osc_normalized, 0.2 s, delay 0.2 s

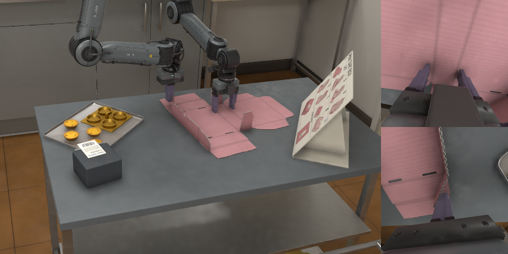R 160 -28 43, 0 0 -100, -55 -84 1, 0. L 350 75 15, 0 0 -100, -55 -84 0, 70. Base. Camera 1052 -1632 1006, -38 77 -51, 88 47 6

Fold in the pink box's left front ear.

[0.192, -0.073, -0.001, 0.000, 0.000, 0.000, 0.99, 0.000, 0.000, 0.000, 0.000, 0.000, 0.000, -0.49, 0.000, 0.000, 0.000]
